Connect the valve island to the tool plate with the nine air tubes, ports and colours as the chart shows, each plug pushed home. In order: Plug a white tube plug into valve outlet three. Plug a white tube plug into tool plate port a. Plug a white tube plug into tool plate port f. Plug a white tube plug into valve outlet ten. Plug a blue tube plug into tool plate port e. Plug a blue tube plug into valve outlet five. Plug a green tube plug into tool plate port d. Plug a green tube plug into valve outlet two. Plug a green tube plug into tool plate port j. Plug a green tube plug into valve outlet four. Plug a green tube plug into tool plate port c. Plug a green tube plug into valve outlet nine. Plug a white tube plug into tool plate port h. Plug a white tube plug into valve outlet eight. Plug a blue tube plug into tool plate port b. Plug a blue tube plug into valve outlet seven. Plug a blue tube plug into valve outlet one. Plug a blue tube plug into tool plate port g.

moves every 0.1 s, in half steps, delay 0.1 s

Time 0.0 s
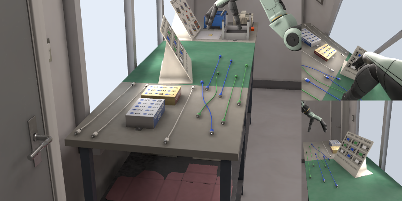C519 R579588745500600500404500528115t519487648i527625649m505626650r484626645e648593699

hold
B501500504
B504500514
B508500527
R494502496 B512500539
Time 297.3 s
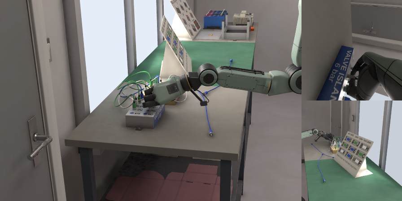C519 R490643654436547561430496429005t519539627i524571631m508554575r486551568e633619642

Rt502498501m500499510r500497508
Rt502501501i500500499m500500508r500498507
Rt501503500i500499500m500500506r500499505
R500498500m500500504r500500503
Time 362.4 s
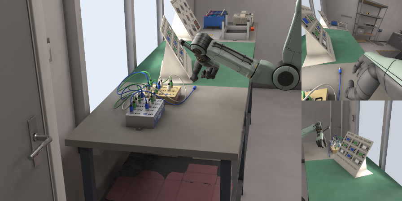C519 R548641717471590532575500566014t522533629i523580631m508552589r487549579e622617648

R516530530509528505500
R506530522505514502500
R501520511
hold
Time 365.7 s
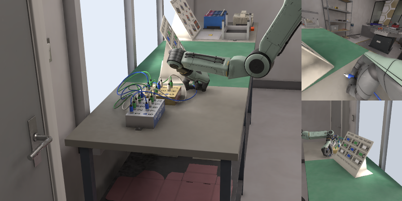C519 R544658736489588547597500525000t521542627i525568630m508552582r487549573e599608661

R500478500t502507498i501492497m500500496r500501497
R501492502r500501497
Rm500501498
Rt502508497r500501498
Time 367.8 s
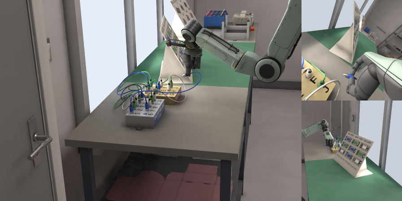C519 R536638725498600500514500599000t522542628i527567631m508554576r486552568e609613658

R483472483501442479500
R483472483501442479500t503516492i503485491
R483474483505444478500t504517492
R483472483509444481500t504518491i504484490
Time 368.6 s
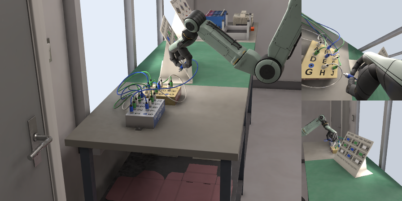C519 R530625718524595522432500573000t523542629i526567631m508554576r486552568e608613656

R484476479519444489500
R484478479520444491500
R483482477521444492500
R483488477522444494500
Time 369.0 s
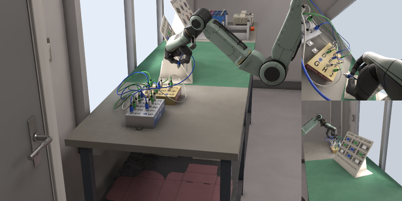C519 R525620714517587546407499537000t523542629i526567631m508554576r486552568e612614654

R480492476524444495500
R482496475526444499500
R482500475525444502500
R484502475524444504500
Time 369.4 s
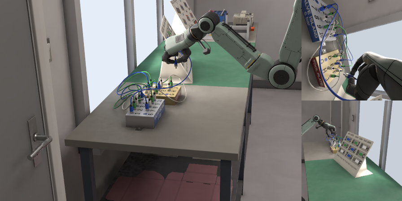C519 R520618709494576565400498493000t523542629i526567631m508554576r486552568e619616651

R483506473524446509500
R481508474523446511500
R484510475521448512500
R485512476519452513500
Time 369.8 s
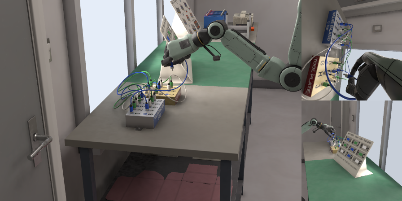C519 R514618703461562569412498453000t523542629i526567631m508554576r486552568e629618647

R485518476518456514500
R485526478514458516500
R487532482511462515500
R490550489510474511500
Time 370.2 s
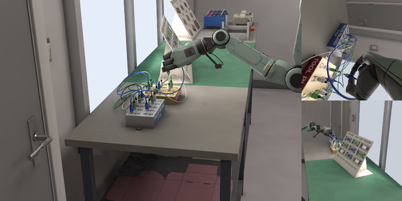C519 R510622698434547558433497426000t523542629i526567631m508554576r486552568e635619645

R495566494505486506500t504516492i502484490
R498560496t504514493i502486492
R500544500t504513494i502488493m500501499r500500499
R502524499t500510495i502489494
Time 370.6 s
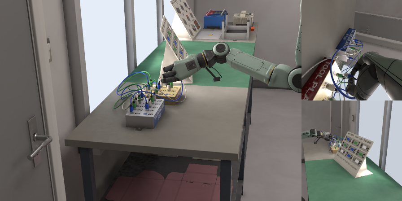C519 R509634696427543553440497420000t523542629i524567631m508554576r486552568e637619644

Rt500509496i502491495
Ri500491495
R500500500
hold
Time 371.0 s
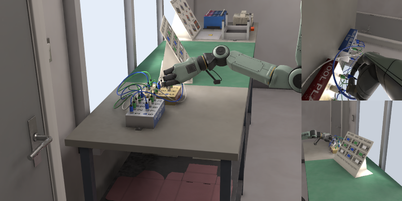C519 R509636696427543553440497420000t522542629i525567631m508555575r486551567e638619644

hold
R501510497502498508500
R502520499502500514500
R504522500502502510500i501490495r500500501
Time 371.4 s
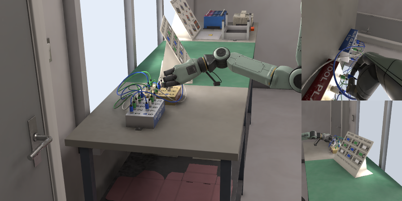C519 R509637696425540553441495420000t522542629i525567631m508555575r486551567e638619644

R503516501503500505500i501491495
R500514500
R500514500
R500512500
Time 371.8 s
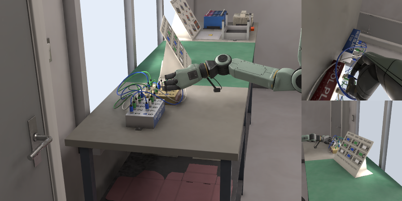C519 R509641696424536554441494420000t522542629i524567631m508555575r486552568e640619642

R500512500
hold
Rt502511495i502489494m500499501
Rt503513494i503487493
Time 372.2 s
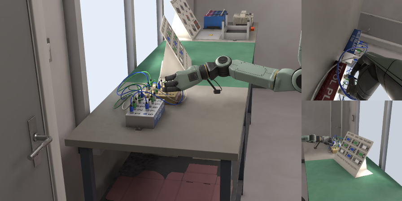C519 R509642696424536554441494420000t521541629i524567631m508555575r486552568e640619642

Rt503514493i503486492
Rt503516492i502484490
Rt503517491i500482489
Rt503518490
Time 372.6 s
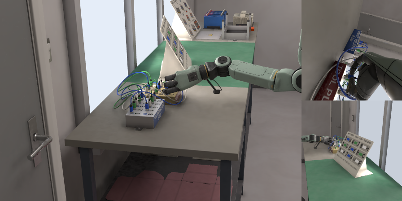C519 R509642696424536554441493420000t521542629i528567632m508554576r486552568e640619642

hold
Ri502482488
R497504499
R498510501
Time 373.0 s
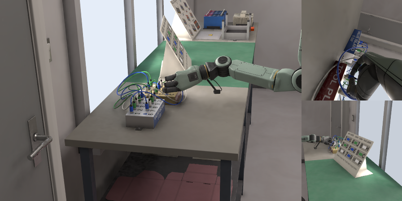C519 R509642696424536554441494420000t521542629i526567632m508554576r486552568e640619642

R499516503
R499522503
R501526502
R501530502
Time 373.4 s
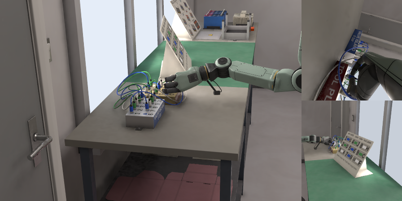C519 R509644696423535554441493420000t520542628i525567632m508554576r486552568e640619643

R499528503
R500526500
R500524500499500498500
hold
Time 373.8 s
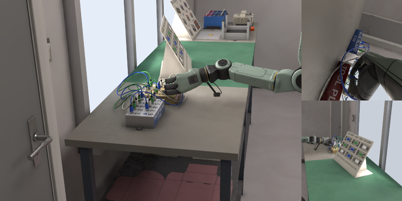C519 R509645696423535554441493420000t518543628i525567632m508554576r486552568e640619643

hold
R499510498
R499502498t507517492
R497500499t506512495i502488492m500500503r500499502
R499500498t505502498i500499496m500498508r500499506
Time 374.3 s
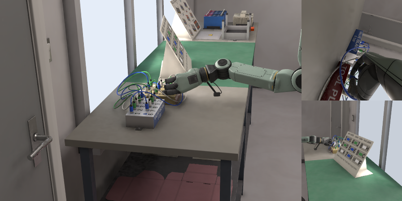C519 R509645696424536554440493420000t518542628i525567632m508554576r486552568e640619642

Rt504495501i498507499m500499508r500496509
Rt503494501i498509499m500500507r500498509
Ri498508500m499500507r500499506
Ri499503500
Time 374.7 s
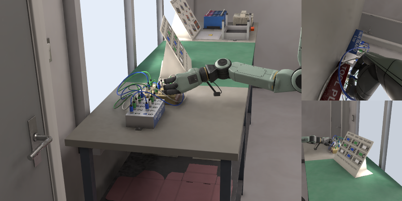C519 R509645696424536554441493420005t522539629i524573630m508552585r487548577e640619642

Rm500500503
Rt500500499
hold
R501500502t500501500
hold
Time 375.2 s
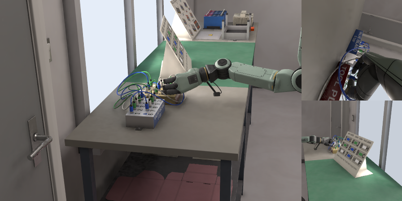C519 R509645696424536554441493420009t522536628i523576630m508552590r487548579e640619642

R502498499
R512490492
R526480481
R543470469
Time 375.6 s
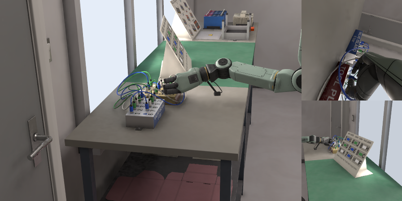C519 R510644696424536554441493420008t522537629i523576630m508552590r487548579e641619642

R555462461500504500500
R562458462500516500500
R546468476500518500500
R518486492
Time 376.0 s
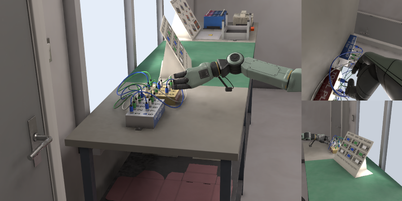C519 R522636688427537558436493423008t522537629i523576630m508552590r487548579e654618633

hold
hold
hold
hold
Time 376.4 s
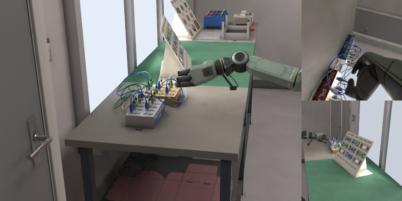C519 R524634688429536560433493426008t522537629i523576630m508552590r487548579e657617632

hold
hold
hold
R498486496t500498500i500501500
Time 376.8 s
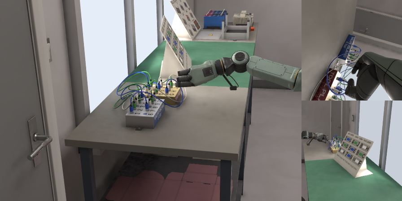C519 R524634687429536560434493426008t522537629i523576630m508552590r487548579e657617632

R498468492t500496500i500503500
R496450486500502500500
R492438484
R492430482
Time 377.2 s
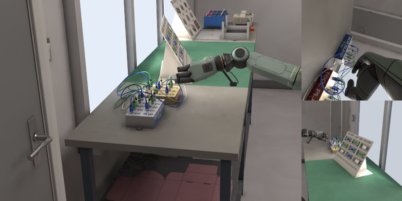C519 R524628686429536561433493426012t522534629i523579630m508552590r487548579e657617633

R492426482
R492426482
R492432484
R493448486
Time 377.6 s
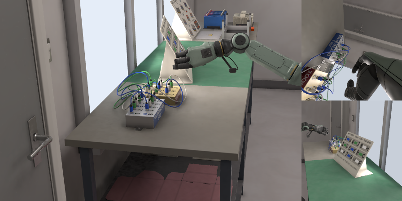C519 R522612682430537561433493426013t522534629i523579630m508552590r487548579e654618635

R496462491
R497480495
hold
hold
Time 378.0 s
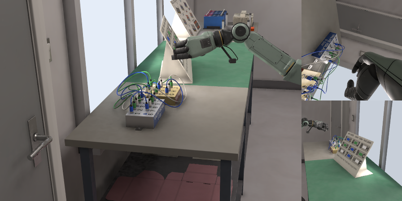C519 R521603679430537561433493426013t522534629i523579630m508552590r487548579e651619637

hold
hold
hold
hold
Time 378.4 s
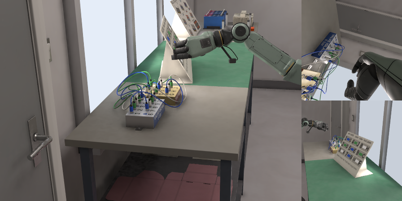C519 R521603679429536561433493426013t522534629i523579630m508552590r487548579e651619637

hold
hold
hold
hold
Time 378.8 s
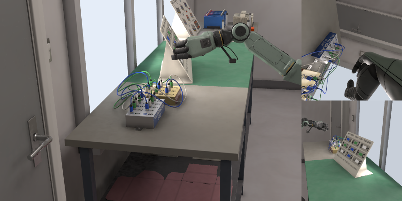C519 R521603679429536561433493426013t522534629i523579630m508552590r487548579e651619637

done
